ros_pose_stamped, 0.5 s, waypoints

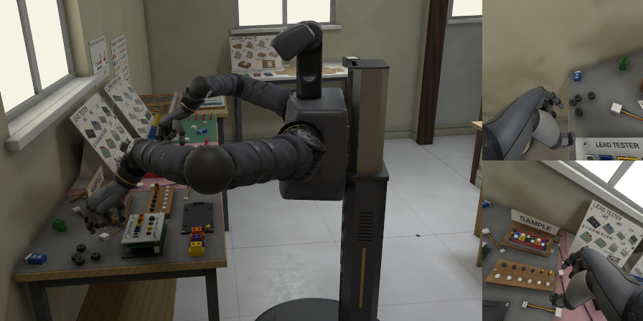R 499 -99 173, 1 16 -99, 100 -8 -1, 35, tips 15 12 125, 15 80 126, 6 43 74, -10 40 66, -21 39 60. L 553 312 101, 8 -12 -99, -83 -56 0, 35, tips 15 -12 125, 15 -80 125, 6 -44 74, -10 -40 66, -21 -39 59. Base. Camera 35 1300 659, 15 -92 -35, -99 -15 -4
right_pose: {position: {x: 0.4992, y: -0.0988, z: 0.1726}, orientation: {x: -0.732, y: -0.676, z: -0.057, w: 0.056}}
right_gripper: {position: 0.0348}
right_thumb: {thumb_x: 0.0152, thumb_y: 0.0118, thumb_z: 0.1246}
right_index: {index_x: 0.0151, index_y: 0.0797, index_z: 0.1256}
right_middle: {middle_x: 0.0060, middle_y: 0.0435, middle_z: 0.0743}
right_ring: {ring_x: -0.0097, ring_y: 0.0401, ring_z: 0.0664}
right_little: {little_x: -0.0212, little_y: 0.0394, little_z: 0.0596}
left_pose: {position: {x: 0.5532, y: 0.3118, z: 0.1006}, orientation: {x: 0.882, y: -0.465, z: 0.063, w: 0.033}}
left_gripper: {position: 0.0347}
left_thumb: {thumb_x: 0.0150, thumb_y: -0.0121, thumb_z: 0.1246}
left_index: {index_x: 0.0154, index_y: -0.0801, index_z: 0.1254}
left_middle: {middle_x: 0.0062, middle_y: -0.0436, middle_z: 0.0745}
left_ring: {ring_x: -0.0097, ring_y: -0.0400, ring_z: 0.0657}
left_little: {little_x: -0.0215, little_y: -0.0391, little_z: 0.0591}
base: {forward: 0.0000, left: 0.0000, turn_left: 0.000}

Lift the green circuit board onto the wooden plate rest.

right_pose: {position: {x: 0.5100, y: 0.0425, z: 0.1708}, orientation: {x: -0.649, y: -0.742, z: -0.112, w: 0.130}}
right_gripper: {position: 0.0297}
right_thumb: {thumb_x: 0.0152, thumb_y: 0.0157, thumb_z: 0.1244}
right_index: {index_x: 0.0150, index_y: 0.0780, index_z: 0.1256}
right_middle: {middle_x: 0.0060, middle_y: 0.0433, middle_z: 0.0744}
right_ring: {ring_x: -0.0098, ring_y: 0.0401, ring_z: 0.0654}
right_little: {little_x: -0.0212, little_y: 0.0384, little_z: 0.0596}
left_pose: {position: {x: 0.4988, y: 0.3123, z: 0.0999}, orientation: {x: 0.805, y: -0.569, z: 0.138, w: 0.098}}
left_gripper: {position: 0.0310}
left_thumb: {thumb_x: 0.0150, thumb_y: -0.0144, thumb_z: 0.1246}
left_index: {index_x: 0.0154, index_y: -0.0776, index_z: 0.1255}
left_middle: {middle_x: 0.0062, middle_y: -0.0437, middle_z: 0.0746}
left_ring: {ring_x: -0.0097, ring_y: -0.0400, ring_z: 0.0666}
left_little: {little_x: -0.0215, little_y: -0.0391, little_z: 0.0601}
base: {forward: 0.0000, left: -0.0001, turn_left: 0.000}
